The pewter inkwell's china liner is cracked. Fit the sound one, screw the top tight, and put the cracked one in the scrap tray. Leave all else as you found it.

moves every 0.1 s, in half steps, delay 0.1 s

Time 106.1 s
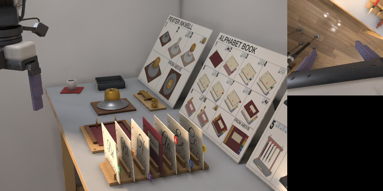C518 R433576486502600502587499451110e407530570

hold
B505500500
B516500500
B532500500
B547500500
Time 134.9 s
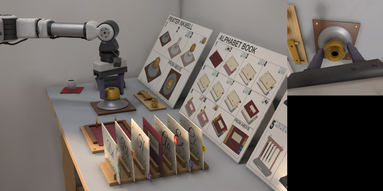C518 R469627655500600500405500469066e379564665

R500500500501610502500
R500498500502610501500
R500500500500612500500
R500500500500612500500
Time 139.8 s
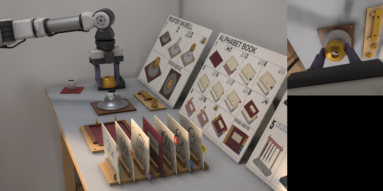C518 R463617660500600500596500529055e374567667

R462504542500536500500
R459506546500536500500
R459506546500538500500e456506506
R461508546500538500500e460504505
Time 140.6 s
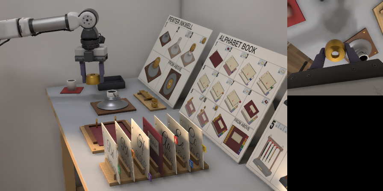C518 R448620677500600500597500477055e359568669

R473556530500514500500
R481564522
R492562510
R499548502
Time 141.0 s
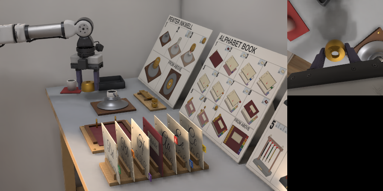C518 R444632681500600499596500471055e356573668

R500534500
R500516500502500499500
hold
hold
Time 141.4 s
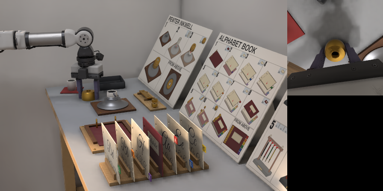C518 R444637681500600500596500471055e356575668

hold
R500502500500500500511
hold
hold
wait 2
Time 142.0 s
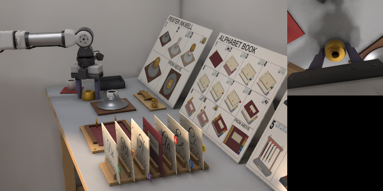C518 R444637681500600500596500471066e356575668

hold
R500486500
R500462500501504498500
R501436498505506495500
R506418492507508494500
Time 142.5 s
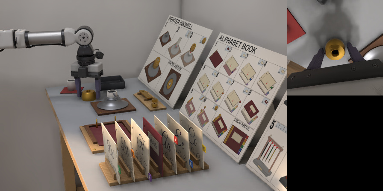C518 R444632681501600501595499469066e354572668

R514420482512514491500
R522438473518522483500
R526460466525530477500e471500500
R528474465528534474500e468506498
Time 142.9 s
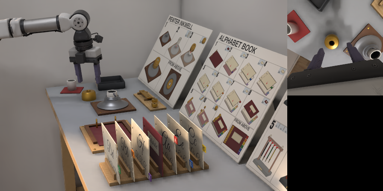C518 R448617676514598513589493455066e351567669

R532484464531538471500e468512496
R533490460531540471500
R534492456531540471500
R535492453531538471500
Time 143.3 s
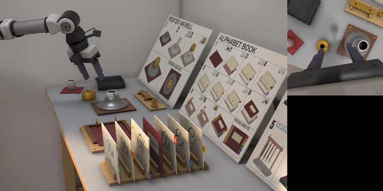C518 R454615669535590525574490434066e344570668

R534494456531538471500
R529494461531538471500
R524494466529536471500
R523496469526532474500
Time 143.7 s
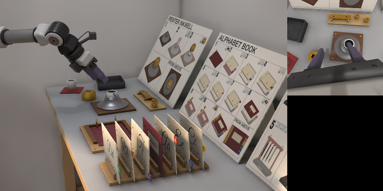C518 R461613660563572531549495413066e337576666

R520504468519526480500
R520516466513518488500
R515518473507510494500
R508510485
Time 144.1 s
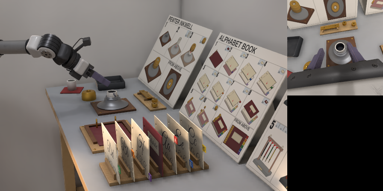C518 R464615654573562529537500407066e336582664

hold
R500500500
hold
hold
R507512502
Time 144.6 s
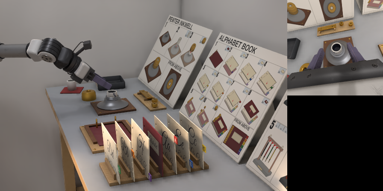C518 R465615653574561528536500407066e336582664

R514524505
R521532507
R521530509
R517526508
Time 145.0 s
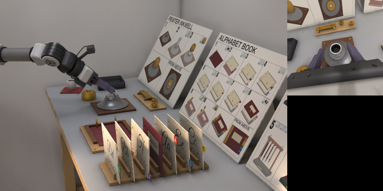C518 R469621655574562528536500407066e339586664

R511520503e510506499
R507510502
R502502501
hold
